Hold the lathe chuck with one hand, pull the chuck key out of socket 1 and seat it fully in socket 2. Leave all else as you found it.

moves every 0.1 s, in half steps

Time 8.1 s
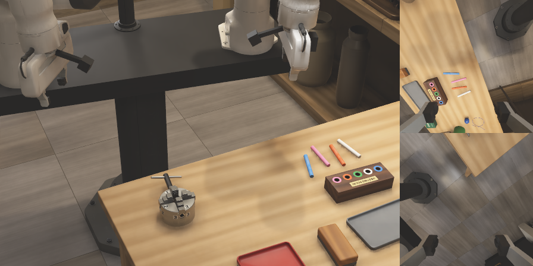C538 R420709560511599492476494403080e411615675 L554709584493599492495507600080e545607694

hold
R508504497497486503500 L488506486500500503500
R521512495493464507500 L472516465500500508500
R535520492492442512500 L455530443499500513500
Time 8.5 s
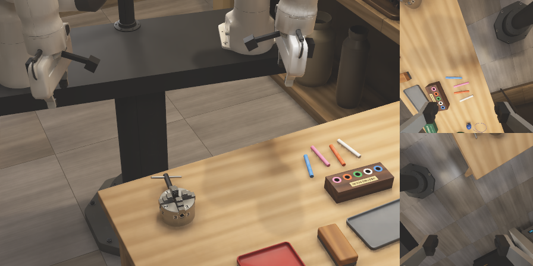C538 R423711559509599490496491401080e410614674 L550711578488599492495507600080e546608690

R545526490490424516460 L442538428499500516500
R551532487491412519460 L430542417499498521500
R555534486489408520460e503504467 L427546411499498524500
R558534486491406521460 L427546411498498526500
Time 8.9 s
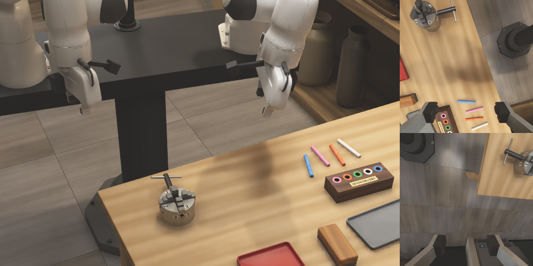C538 R435718557502599487561488422046e408614666 L536720559473596492493506600080e546617673

R558538486492406523475 L426548413498500526500
R555540486495406523500 L424550414498500528500
R556540487496406524500 L423550416499498533500
R556542487498406526500 L424552417499496535500
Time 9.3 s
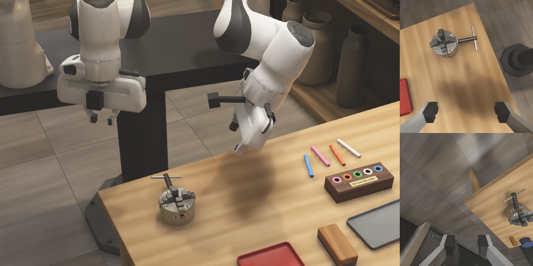C538 R447727554495598482599502485032e415619660 L519731540453588492491504599080e547634655

R556544487499406527500 L423554418498498540500
R552544486501412525500 L423556427497498544500
R548542488503420525500e528530474 L429556438498498548500
R539536491503432523500e521526475 L444546458500498544500
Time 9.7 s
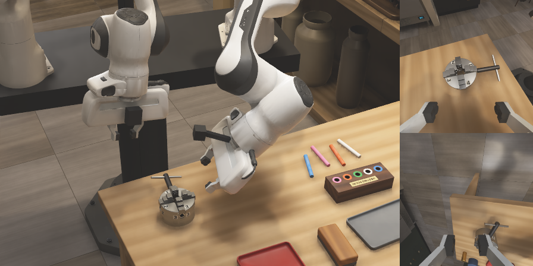C538 R459736551488597478584521550032e422626655 L503743525428569492490501599080e549660641

R531528494502448516500 L464534477501496537500
R518518498500470508500 L481516491498496526500
R506508497500490503500 L493506496
hold
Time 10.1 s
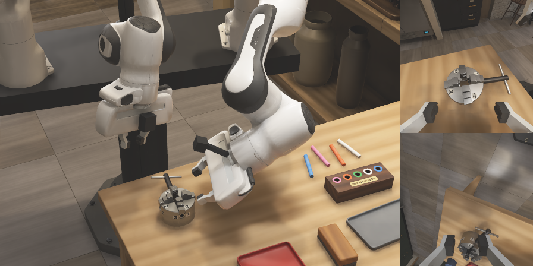C538 R462739550487596476571526565032e425629652 L499747523419558490488500599080e550671638

hold
R501500501500500500500
R500500500
hold
hold
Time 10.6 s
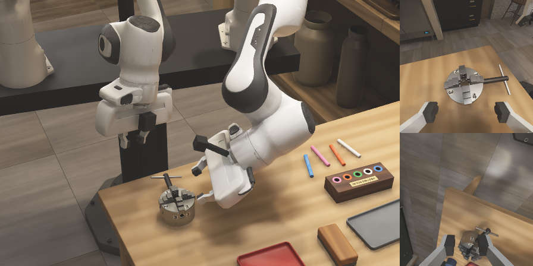C538 R462739551487596476571526565032e425629652 L499747523419557490488500599080e550671638

L500504500
L497516497
L493530496
L483540495
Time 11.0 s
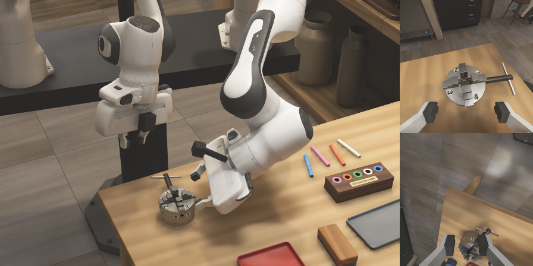C538 R462739551487596476571526565032e425629652 L498751522419558490488500599080e549674638

L477542495501500501500
L472538495
L472532495500500500500
L476520496
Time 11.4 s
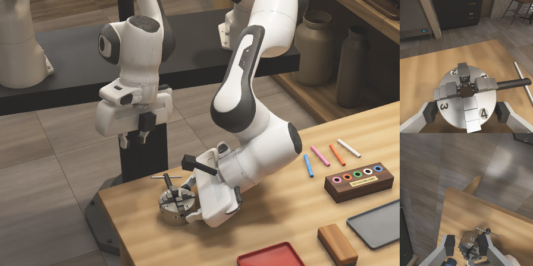C538 R462739551487596476571526565032e425629652 L492759521419557491488499599080e545684637

L483514500500500500460
L493506499500500500460
L496502499500500500460
hold
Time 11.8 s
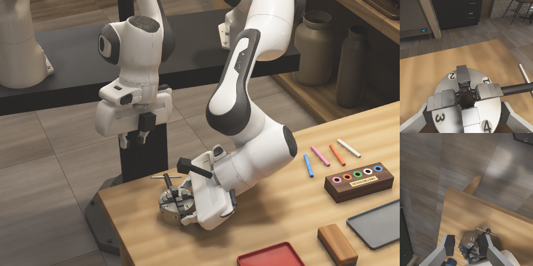C538 R462739551487596476571526565032e425629652 L490760521419558491488499599079e543687637

hold
hold
L501500501500498500500
L500500506500492500500
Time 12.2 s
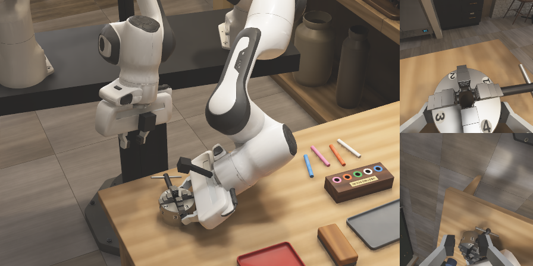C538 R462739551487596476571526565032e425629652 L490760521419557488486501599079e543686637

L502500513501484501500
L501500523501474501500
L501502531504466501500
L499502535504464501500
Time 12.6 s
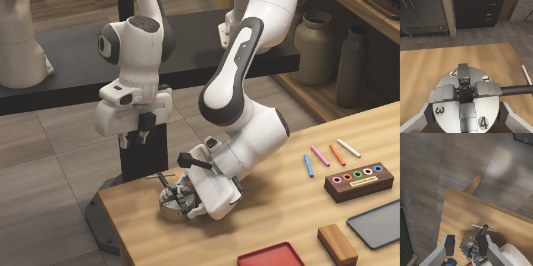C538 R462739551487596476571526565032e425629652 L491760525424557469463501593078e547672638

L499502533504466501500
L498502528503476500500
L496500521504484498510
L495500514503492500500
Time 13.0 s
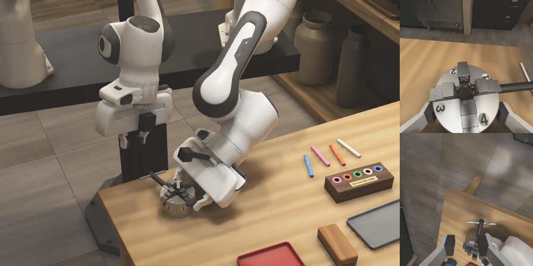C538 R462739551487596476571526565032e425629652 L491760529431557455446501584077e551666639

R501500501 L497498509
R508504497 L503492508500504503500
R517506494 L514484508497506506500
R525510491 L521480507496518507500
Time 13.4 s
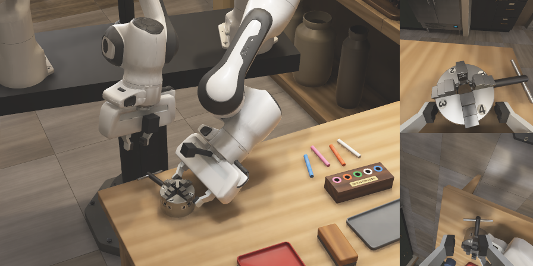C538 R465740550487596476571526565032e426630652 L493758531428555457449500586080e553664640

R531512488 L523480502497534509500
R535518486500502500500 L521486495497544509500
R538520486 L517490491497546509500
R536520488 L511494491499544507500
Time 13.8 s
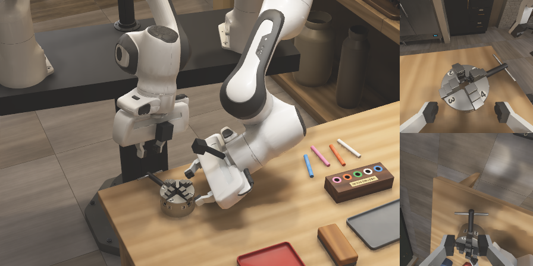C538 R473744547486596477572526565032e430636649 L496755530415550482479500598080e556667640

R531518488 L508496491499540507500
R524514490 L505498491499532507500
R520512494 L504500493502522507500
R510506498 L500500497500512506500
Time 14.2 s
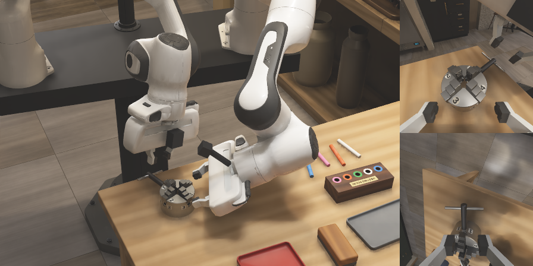C538 R478747545487596477572526565032e433642647 L497754529411546502501499600080e553681637

R501502499500502500500
hold
hold
hold
R500510494 L490506496
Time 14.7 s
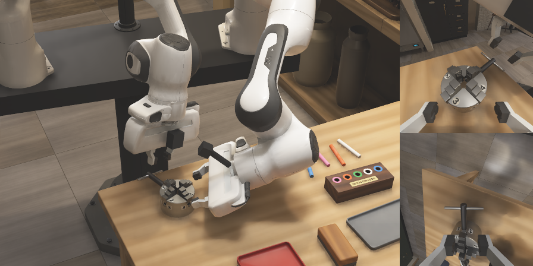C538 R478747545486596477572526564032e434642647 L497754529411545502502500600080e553683637

R498520487500498500500 L480514495
R495532482501498501500 L472520498
R495534482501498501500 L473516499
R497538486e502522477 L477512498
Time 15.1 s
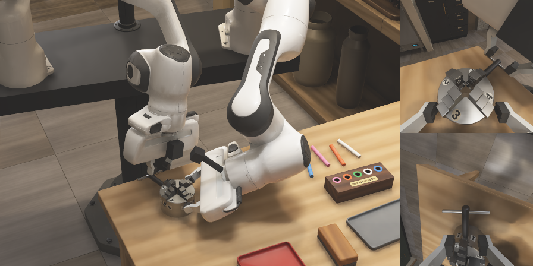C538 R477753542486596477571526565032e435647644 L492757528411545502502500600080e549687637

R494534489 L483510500500500500460
R494528492 L492504500500500500460
R498518496 L499498501500498500460
R500508497
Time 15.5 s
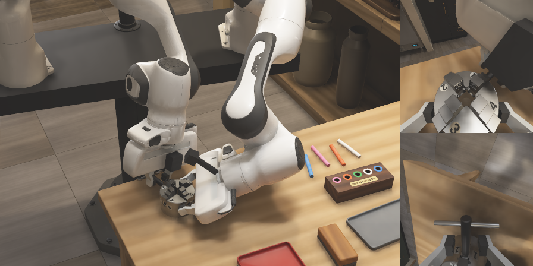C538 R477759540486596477571526565032e436651641 L490759528411545501501500600080e548688637

R499502499 L500500500
hold
R500500500500500500468
hold
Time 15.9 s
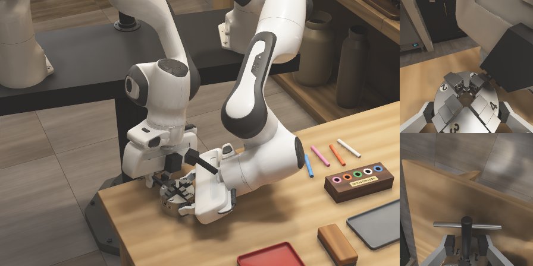C538 R477760540486596477571526565032e436651640 L490759528411545501501500600079e548688637

hold
hold
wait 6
R497500503
R494500506
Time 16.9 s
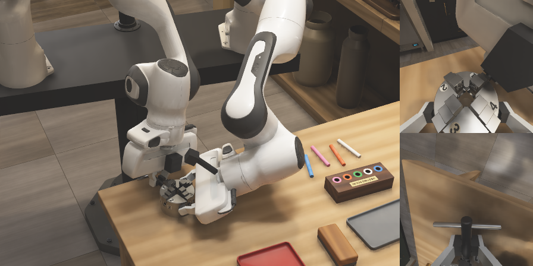C538 R477760540486596477571526565011e436651641 L490759528411545501501500600079e548688637

R490500510
R490500510
R489500512
R486498512500498500500
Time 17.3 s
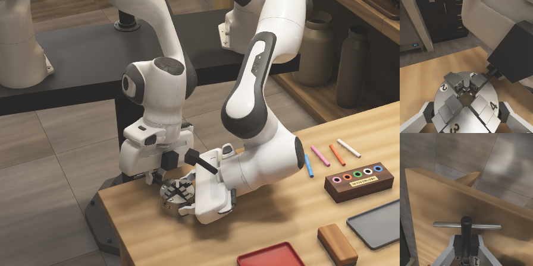C538 R474760542486596477571526565011e435649642 L490759528411545501501500600079e548688637

R482496505501484499500
R476496491503468497500
R467496474507452496500
R464494463508440497500e466484460
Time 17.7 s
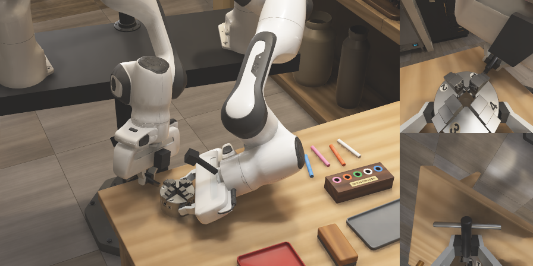C538 R469759540492597477554523581011e431644638 L490759528411545501501500600079e548688637

R466496454510436496500e469496457
R478500451510434498500
R482500441510432498500e469514446
R491500437511428500500e483532454
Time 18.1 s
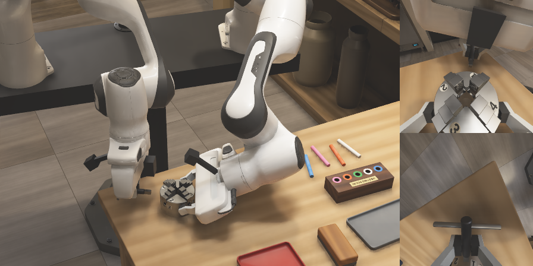C538 R463759529504599484506516599011e424645627 L490759528411545501501500600079e548688637

R501500435510428501500e500550462
R511500436509428503500e509564467
R518502443507434504500e511570471
R520502450504442504500e508572474
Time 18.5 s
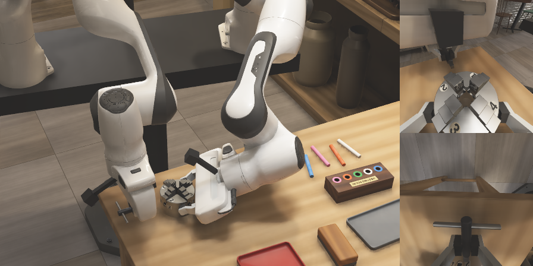C538 R466759515507600496452507588011e425659619 L490759528411545501501500600079e548687637

R519500463503456503500e505560480
R515500476501470501500e502546486
R510500487501484501500e501526493
R504500496500494500500
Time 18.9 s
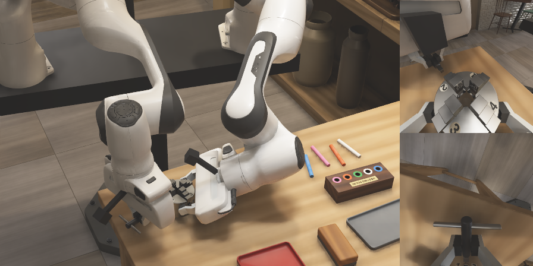C538 R469759510505600499432504573011e426669616 L490759528411545501501500600079e548688637

hold
hold
hold
hold
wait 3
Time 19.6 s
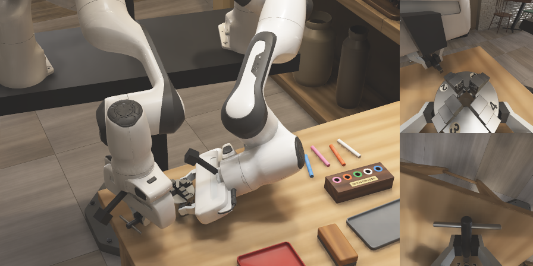C538 R469759509506600499431505573011e426669616 L490759528411545501501500600079e548688637

R509500508501500501500
R516500515503500503500
R520498516e514506514
R516500515501500501500e514508514
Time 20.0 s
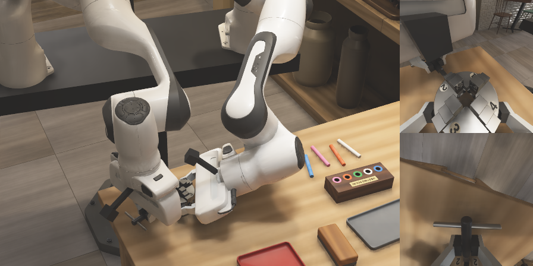C538 R472759512504600500431503573011e427670617 L490759528411545501501500600079e548688637

R513500512503500503500e510508510
R507500507503500503500e507510504
hold
R501500501
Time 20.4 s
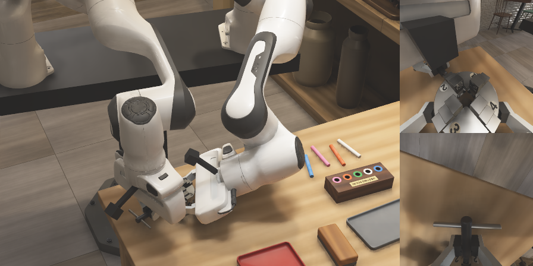C538 R474759514503600502431501573011e429671619 L490759528411545501501500600079e548688637

hold
hold
R501500501501500501500
R503500503503500503500
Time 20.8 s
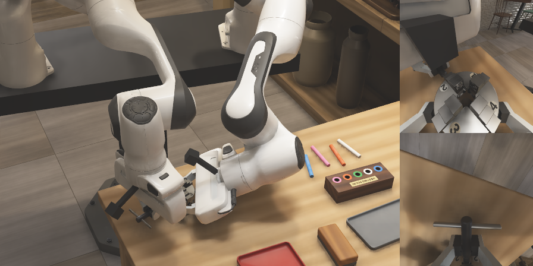C538 R474759514502600503431500573011e429672618 L490759528411545501501500600079e548688637

R503500506
R504500504503500503500
R504500504504500504500
R503500503507500504500
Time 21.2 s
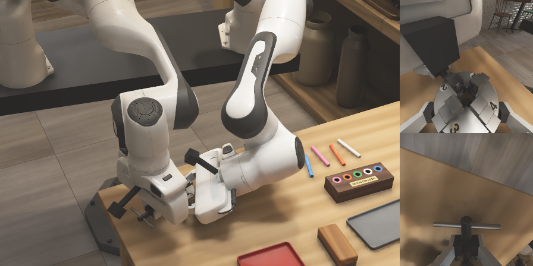C538 R475759515500600505432496573011e429673618 L490759528411545501501500600079e548688637

R501500501507500507500
R500500500506500506500
R501500501500500500500
R501500501496500496500
